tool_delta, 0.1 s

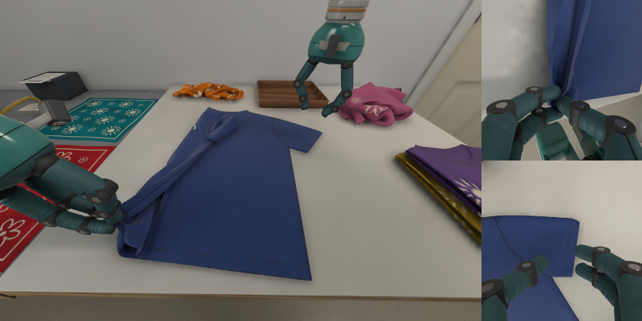R 171 167 370, 0 100 0, 87 0 -50, 29, tips 0 -24 146, 12 22 147, -12 23 147. L -162 195 113, 45 89 0, 89 -45 -6, 0, tips 0 3 141, 12 -9 145, -12 -4 144. Base. Head 0 42. Camera 1049, 0 67 74, 100 0 0

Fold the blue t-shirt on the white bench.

R500500500500500500501t500500500i500501500m500501500 L495503491513499503500t500483490i500518491m500513493 B500500500 E499500
